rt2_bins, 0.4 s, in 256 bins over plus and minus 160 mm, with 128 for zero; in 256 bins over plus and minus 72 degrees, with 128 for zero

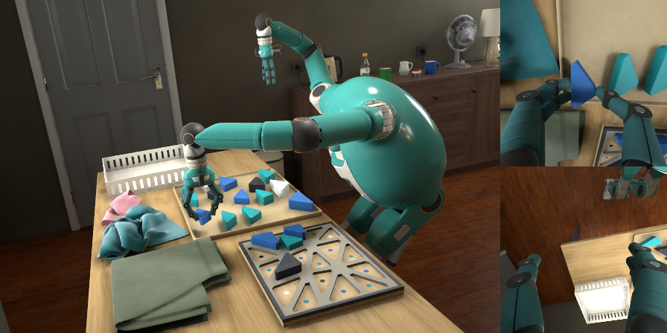R 299 -400 1093, 0 0 -100, 0 100 0, 126, tips 0 -75 146, 12 74 147, -12 74 147. L 653 304 828, 0 -1 -100, -99 -15 0, 33, tips 0 26 145, 12 -25 146, -12 -25 146. Base. Camera 658 1480 1361, -12 -94 -33, -98 16 -9

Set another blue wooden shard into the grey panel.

0 128 128 128 128 128 128 0 128 128 128 128 128 128 128 128 128 128 128 131 128 128 128 217 128 128 128 128 128 128 128 128 128 128 128 128
